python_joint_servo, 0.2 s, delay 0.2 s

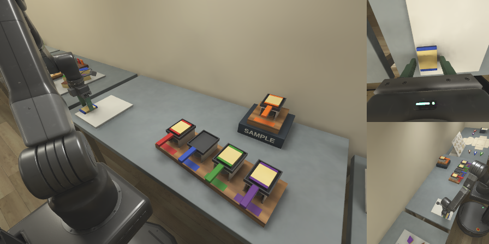R joints -68 49 79 0 52 68, 328 480 35, 0 0 -100, -1 -100 0, 62. Torso joints 500. Base. Camera 26 -385 512, 60 50 -62, 60 -80 -5
arm.servo_j([-1.179, 0.854, 1.379, 0.003, 0.909, 1.186])
arm.gripper.move(0.062)
torso.move(0.500)
base.move(0.000, 0.000, 0.000)

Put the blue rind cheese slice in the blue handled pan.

arm.servo_j([-1.180, 0.862, 1.380, 0.003, 0.901, 1.183])
arm.gripper.move(0.056)
